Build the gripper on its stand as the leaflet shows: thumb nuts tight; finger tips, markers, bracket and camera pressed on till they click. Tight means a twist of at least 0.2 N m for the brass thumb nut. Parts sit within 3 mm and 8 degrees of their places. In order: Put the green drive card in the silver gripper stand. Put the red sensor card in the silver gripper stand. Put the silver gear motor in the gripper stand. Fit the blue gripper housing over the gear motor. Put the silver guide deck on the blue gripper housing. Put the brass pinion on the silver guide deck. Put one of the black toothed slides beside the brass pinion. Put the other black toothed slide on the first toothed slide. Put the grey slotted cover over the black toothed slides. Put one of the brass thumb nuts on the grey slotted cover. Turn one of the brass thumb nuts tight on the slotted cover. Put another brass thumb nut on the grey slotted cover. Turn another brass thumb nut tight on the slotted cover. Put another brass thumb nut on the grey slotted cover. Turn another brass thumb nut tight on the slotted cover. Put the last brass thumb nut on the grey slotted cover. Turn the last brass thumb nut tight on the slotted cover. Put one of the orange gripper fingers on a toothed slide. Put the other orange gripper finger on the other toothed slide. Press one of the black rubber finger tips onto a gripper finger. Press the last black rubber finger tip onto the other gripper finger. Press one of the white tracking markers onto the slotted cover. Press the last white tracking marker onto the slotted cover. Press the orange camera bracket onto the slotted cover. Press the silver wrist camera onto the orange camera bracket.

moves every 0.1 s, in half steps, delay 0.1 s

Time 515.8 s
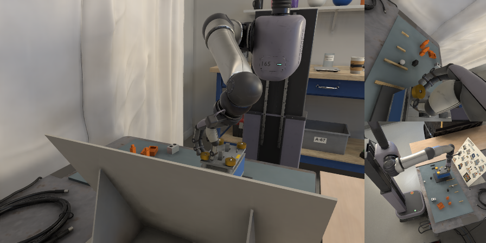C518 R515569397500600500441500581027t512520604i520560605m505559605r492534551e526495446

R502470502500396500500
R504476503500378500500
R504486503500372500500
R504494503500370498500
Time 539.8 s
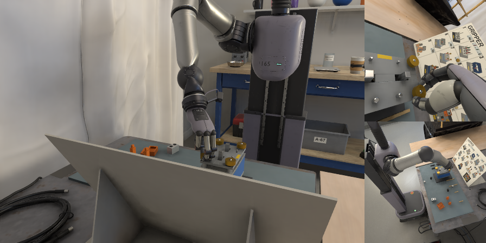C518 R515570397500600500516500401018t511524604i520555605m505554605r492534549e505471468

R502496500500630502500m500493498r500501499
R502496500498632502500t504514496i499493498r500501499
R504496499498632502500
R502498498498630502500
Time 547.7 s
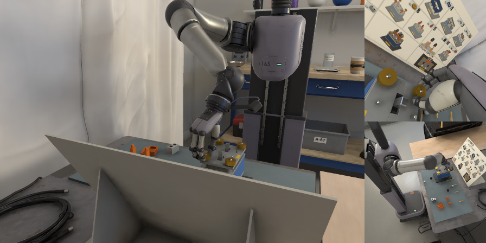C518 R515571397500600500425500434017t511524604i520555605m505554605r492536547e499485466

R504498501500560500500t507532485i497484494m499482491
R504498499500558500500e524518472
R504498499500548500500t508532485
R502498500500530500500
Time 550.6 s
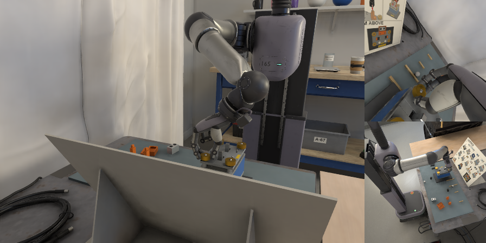C518 R515571397500600501407500538015t516526604i521555605m503551604r492536547e514495452

Rt503530485i495481492
Rt490511494i498488495m501487494
Rt491503500i500488496m502489495
Rt492502500i501488496
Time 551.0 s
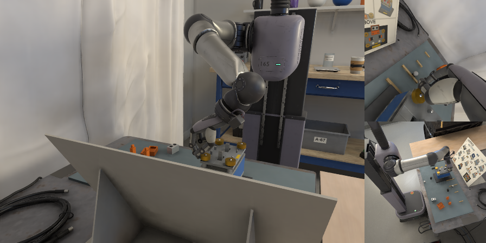C518 R513571398500600501409500542000t525551593i517549603m502545602r492536547e514496452

Rt492504499i499487495m501488494
Rt492505498i498486494
hold
Rt492505498i499486494
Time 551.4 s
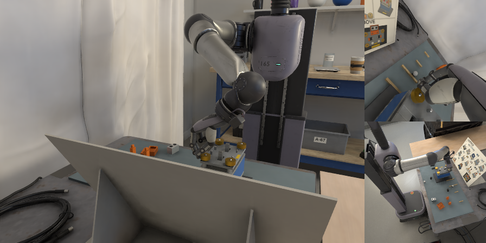C518 R514571398500600501409499542000t525551594i518549604m502545603r492536547e514496452

Rt491500501i500488496m503491496r500501498
Rt491493504i500492498m503495498
Rt489486506i501496500m503498499
R513498495t489481508i501500501m501500500
Rt489484507i501499500r500499502
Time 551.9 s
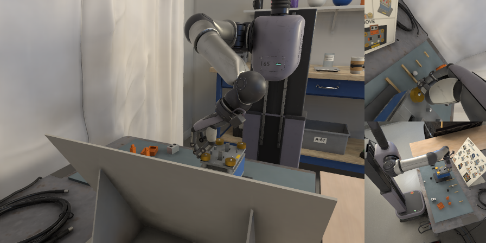C518 R514571398500600501409499542000t525549595i518550605m505547605r492537545e514496452

Rt491495503i500492497m500492496r500499503
Rt493506498i498484494m499485492
R504498499500500500500t494509496i498482492m499483491r500500501
hold
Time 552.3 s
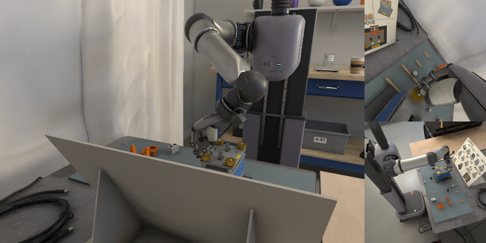C518 R514570398499600501409499542000t524547595i519551606m506549606r492536548e514495452

R504498499t494509496r500500499
Rt494510495i498482492
hold
R507492495t496509496
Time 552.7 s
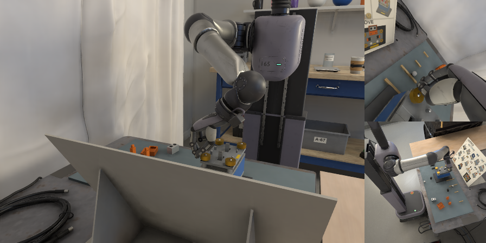C518 R514570398499600501410499543000t522548596i520551606m503544604r492536547e514495452

R507478495t494498501i497490496m501495496r500499502
R507464495t491481507i497501499m502508500r500499504
R507454495t490472507i498507499m500515501r500499504
R505460497t492474506i500509500m501515501r500499505
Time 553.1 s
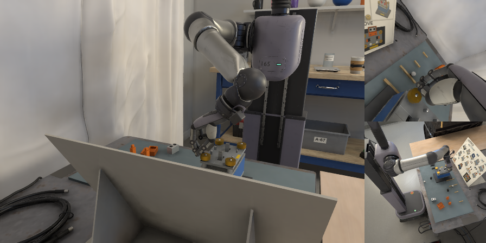C518 R514568398499600501410499543000t520545598i521550605m504546604r492535549e513494452

R502476500i500508501m501510502r500499505
R500488502t499493501
Ri499501500
hold
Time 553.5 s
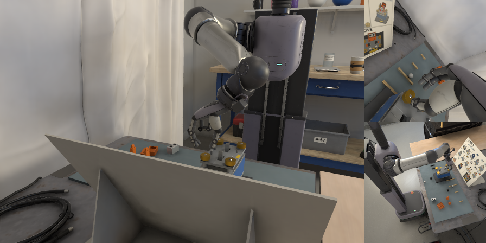C518 R514563397499600501409499542027t513520604i520559606m505560606r492534555e513491453

hold
R489502514500520500500t500503500i500499500m500498499
R474508527500544500500t501511498i500495499m499495498r500500499
R456514546500574500500t500505499i500498500m500497499r499500500
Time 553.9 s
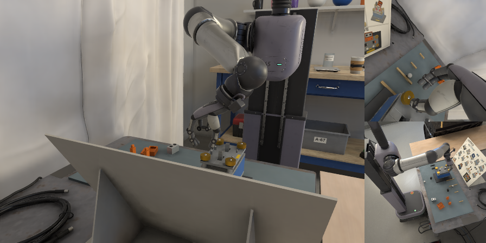C518 R513563399500600501412499548027t513520605i520559605m506559605r492534555e513491453

R443520558500596502500t501513497i499494499m500493498r500500498
R433522566500610502500t499496501i500501501m500501501r500500501
R431524569500614502500
R430522571500616500500
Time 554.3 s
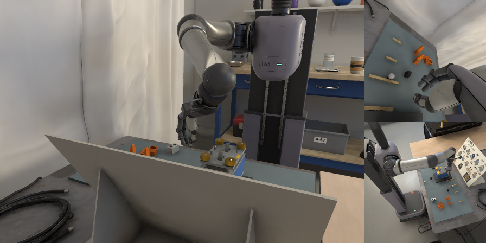C518 R503567409500600500453499588015t513527603i519555605m505555604r492534555e508496456

R430522571500616500500
R430522571500616500500
R430524571500616500500
R430522571500616500500
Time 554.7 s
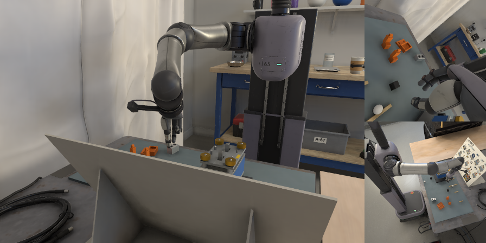C518 R490571421500600500522500598023t512522605i520557606m505557605r492534556e499501464

R430522571500616500500
R430522571500616502500
R431524569500616502500
R431522569500616500500
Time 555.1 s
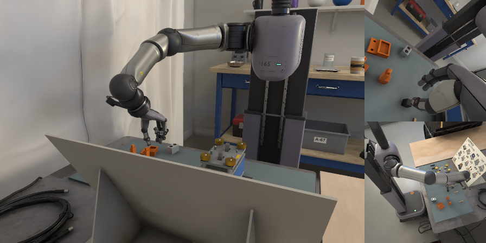C518 R477576433500600500580500559023t512522605i520557606m505557605r492534556e489505477

R431522569500614500500
R433522570500612500500
R435520566500608500500
R448516555500590500500
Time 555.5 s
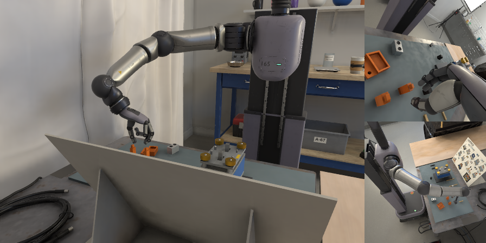C518 R465580445500600500600500494023t512522605i520557606m505557605r492534556e482507496

R461512541500566500500
R479506522500538502500
hold
hold
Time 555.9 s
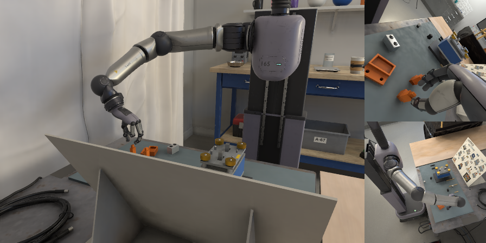C518 R458582452500600500590500457023t512522605i520557606m505557605r492534556e480507509

R502498500
hold
R502500500
R502508498
R502520498498500498500
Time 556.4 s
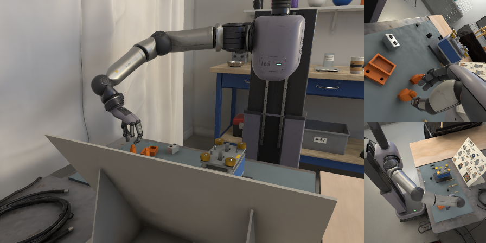C518 R458583452499600500590501457023t512522605i520557606m505557605r492534556e480507509

R502532498
R502538500
R504536499
R502528500
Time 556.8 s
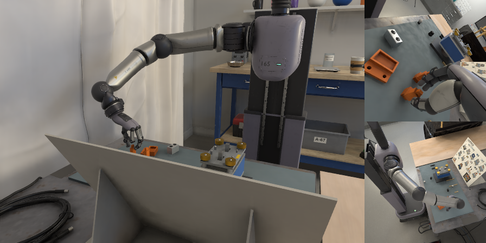C518 R458588452501600500590499456023t512522605i520557606m505557605r492534556e480509507

R502516500
R502506500
hold
Rt500505500i500494500m500496500
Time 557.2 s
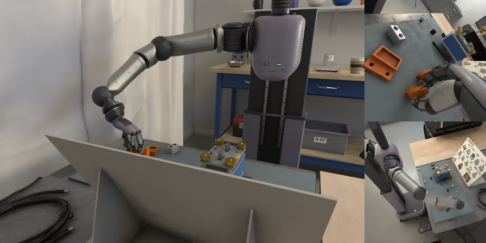C518 R458591452501600499590499457023t512522605i520557606m505557605r492534556e481511505

Rt500506500i500493500m500495500
Rm500495500
Rt500505500i500493499m500495500
Rt500505500i500493500m500495500
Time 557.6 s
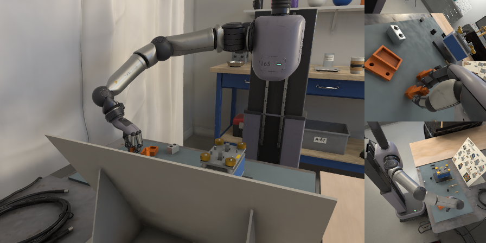C518 R458591452501600500590499457012t512527605i520551606m505552605r492534556e481511505

Rt500501500i500495500m500495500
Rt501502499i500498499m500499499
Rt501507498i499496498m500498499r500500499
Rt501512496i499495497m500497498r500500498
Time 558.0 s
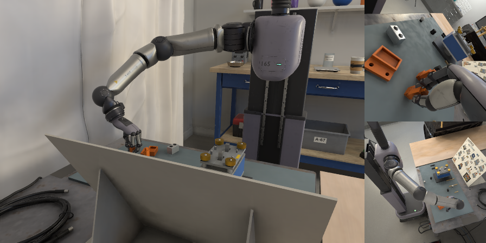C518 R459591452501600500590499457010t512527605i520548606m505549605r492534556e481511505

Rt501514496i498493498m500495498
Rr500500497
Ri498493497
Ri499492497r500500498
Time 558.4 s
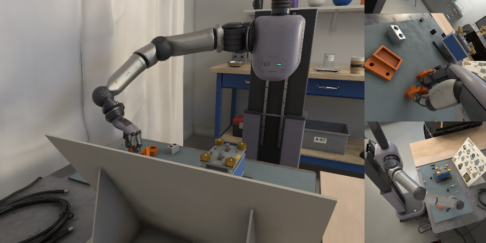C518 R458591452501600500590499457008t512529605i520548606m506550605r492534553e481511505

Rr500500498
hold
Rt502512496r500500498
R502496500
R502480500r500501498
R504460501
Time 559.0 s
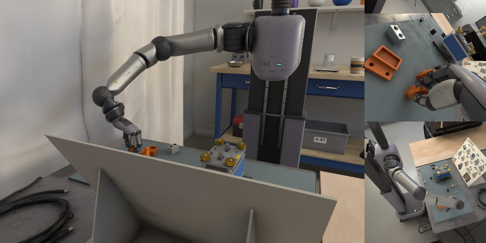C518 R458591452501600500590499457008t512529605i521548606m506550605r492534550e481511505

R509434498500496500500
R516416491500492500500r500501498
R537406481500480500500
R557408469500468500500
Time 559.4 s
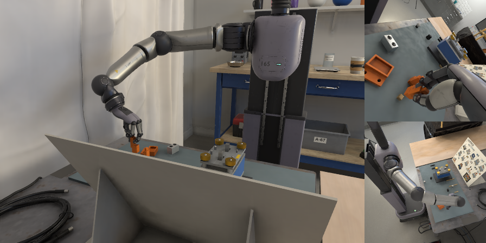C518 R460580451500600499591499459008t512529605i521548606m506550605r492535548e480506509

R581422455500454500500
R595440446500444500500
R606456440500438500500
R609464439500434500500e508490430
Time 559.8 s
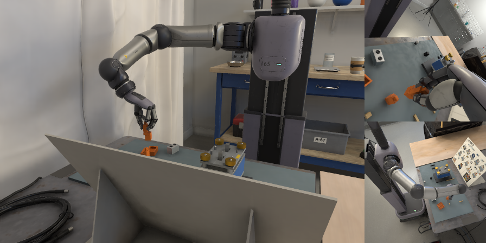C518 R474567443500600499599500486008t512529605i521548606m506550605r492535547e480501508

R611468439500434500500
R611470439500434500500
R611468437500436500500
R613468437500436500500
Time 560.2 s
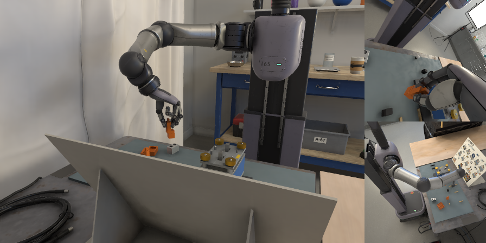C518 R493562432500600500596500526008t512529605i521548606m506550605r492535547e482498495

R613468437500436500500
R612470439500434500500
R611470439500434500500
R608470440500436500500
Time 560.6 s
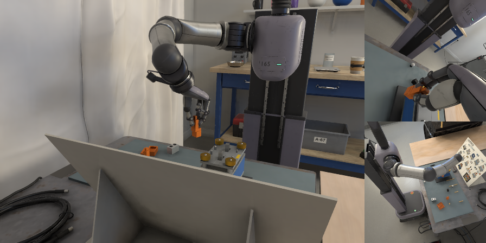C518 R512556421500600500579500562008t512529605i521548606m506550605r492535547e489496477

R599478445500444500500
R585488454500452500500
R557506471500468500500
R531518486
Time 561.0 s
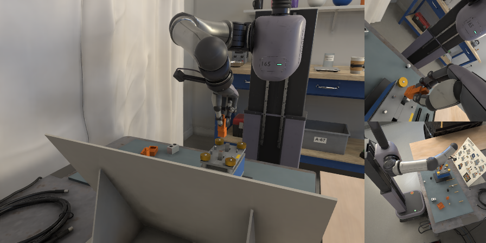C518 R528553411500600500554500584008t512529605i521548606m506550605r492535547e502494461

R511518496
hold
hold
hold
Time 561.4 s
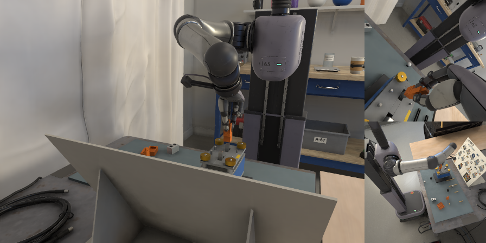C518 R530556410500600500550500586008t512529605i521548606m506550605r492535547e505496458

hold
R502506502500504500500
R502516502500506500500
R502522502500506500500
R502522500
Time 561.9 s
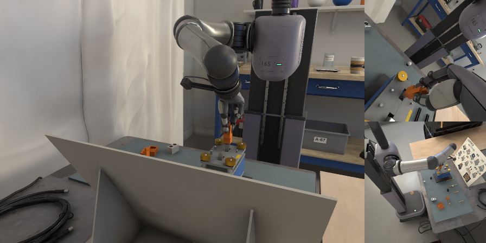C518 R530558410501600500552500585008t512529605i521548606m506550605r492535547e505497458

R502522500
R502520500
R502514500
Rt503512496r500501500
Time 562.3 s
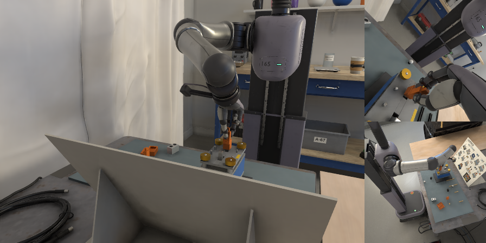C518 R530562410500600500553500585008t512529605i521548606m506550605r492535547e505499458

hold
hold
R505498505
R506498509
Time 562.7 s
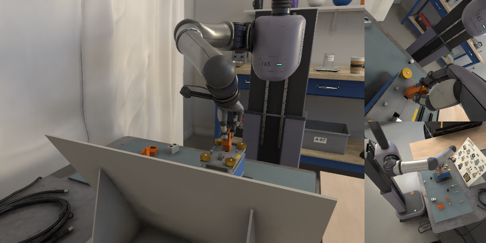C518 R530562410500600500553500585008t513529605i521548606m506550605r492536547e505499458

R506498511
R506498511
R506498509
R506498509
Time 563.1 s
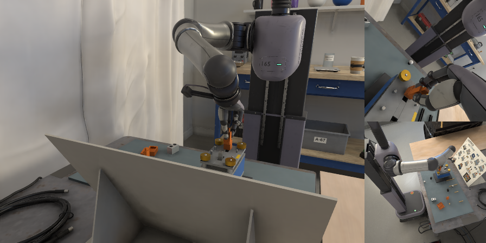C518 R531562412500600500553500585008t513529605i521548606m506549605r492536547e504499459

R505498507
hold
hold
hold
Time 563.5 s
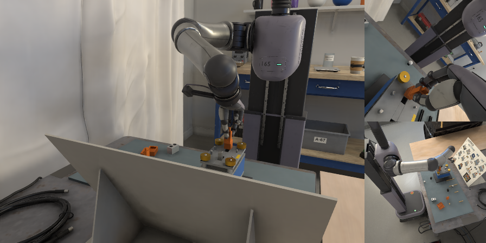C518 R531562413500600500553500585008t513529605i521548606m506549605r492536547e504498459

hold
Rt501506499i499496499m500497499
Rt500499500i500499500m500499500
Rt500498500i500502500m500502500
Rt500498500i500503500m500503500
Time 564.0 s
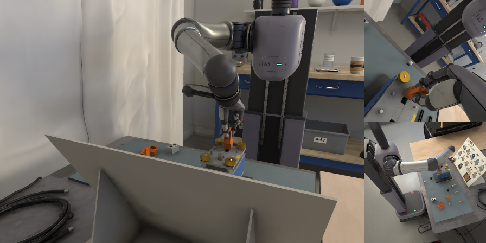C518 R531562413501600500553500585010t513527605i521548606m506550606r492536547e503498459

Rt500497500i500505500m500505500
Rt500495500i500508500m500505500r500499502
Rt500496500r500498505
Rt500498500i499504500r500498506
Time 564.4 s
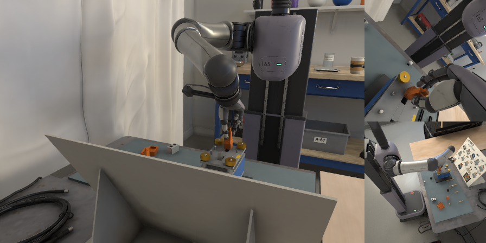C518 R531562413501600500553500585019t512523605i521554606m506555605r492536548e503498459

Rr500498505
Rr500499504
R502488500
R502472500
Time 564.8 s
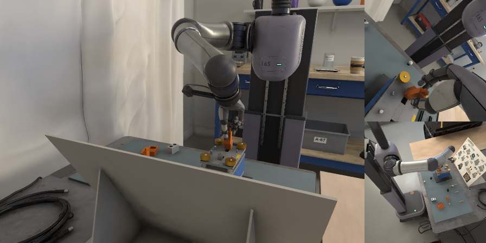C518 R531562413501600500553500585022t512522605i520557606m506556605r492533554e503498459

R502458502
R502454502
R502464502
R502478500
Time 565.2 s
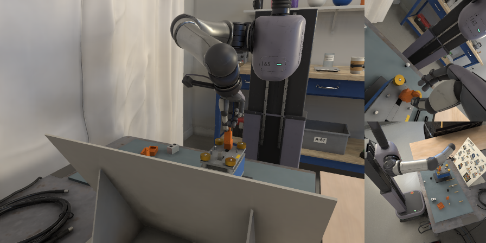C518 R531555413500600500553500585022t512522605i520557606m506556605r492533555e503495460

hold
hold
hold
R488506510500512500500m500501500
R469514520500524500500e467510530
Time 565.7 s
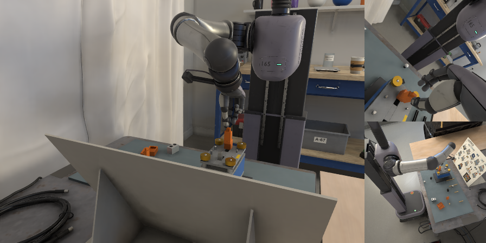C518 R531554413501600500553500585022t512522605i520557606m506556605r492533555e503494460

R444526533500540500500e446518556
R424536544500552500500
R408542553500564500500
R400546557500570500500
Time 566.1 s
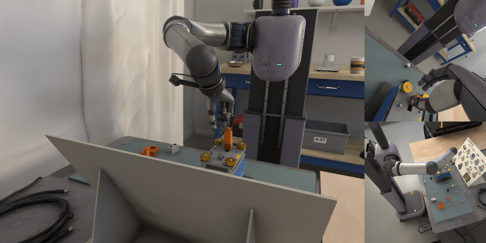C518 R523558418501600500569500572022t512522605i520557606m506557605r492533555e495497468

R398548561500574500500
R398550561500574500500
R396550560500574500500
R396550560502574502500
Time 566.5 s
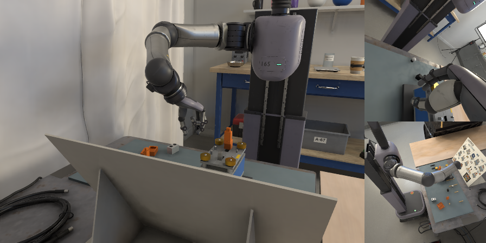C518 R505566428501600500593499536022t512522605i520557606m506557605r492533555e485500486

R396550560502574502500
R396548558500574502500
R403544556500568500500
R412540551500562500500
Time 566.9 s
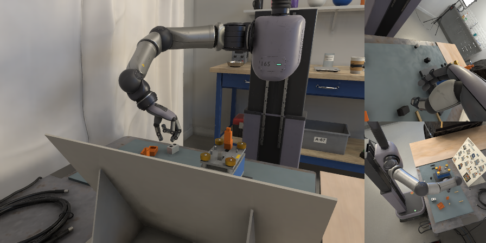C518 R486576438500600500600500491022t512522605i520557606m506557605r492533555e480503502

R431532539500548500500
R451522529500536502500
R474512515
hold
